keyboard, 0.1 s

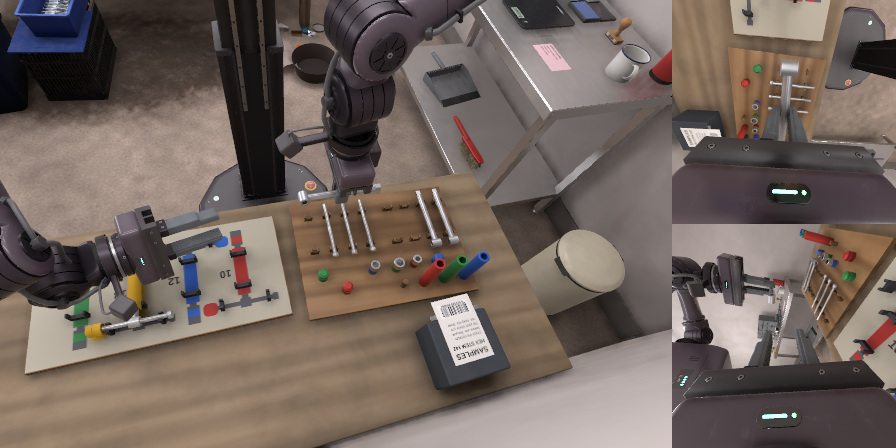R -137 531 276, 87 13 48, 2 96 -28, 34. L 64 512 342, 1 100 0, -24 0 97, 11. Base. Camera 1522, 10 87 48, 99 -11 0

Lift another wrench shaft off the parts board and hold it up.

R> d11 r7 w7 i5 e3 l3 L> a4 r2 s2 x11
